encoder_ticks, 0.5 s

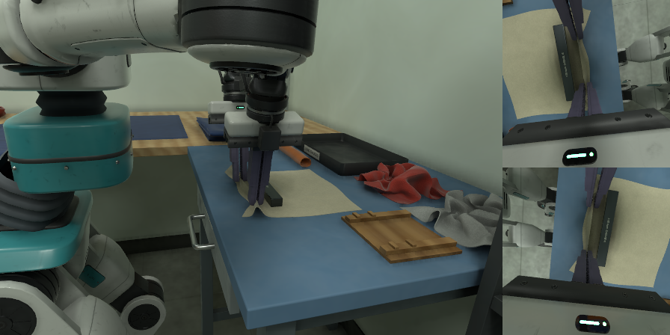R joints 94 57 -100 127 -88 72 -18, 359 -163 837, 1 21 -98, 100 -5 0, 3. L joints 106 14 -111 108 -79 57 -4, 363 -37 836, -1 -21 -98, -100 6 0, 7. Torso joints 290. Base. Camera 163 -715 1087, 30 90 -31, 95 -31 3
3120,2696,911,3490,1047,2867,1840,3,3258,2206,780,3281,1154,2697,2000,7,290,0,0,2048

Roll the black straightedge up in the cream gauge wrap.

3131,2694,923,3480,1066,2882,1833,5,3265,2211,792,3271,1171,2714,1983,6,290,0,0,2048
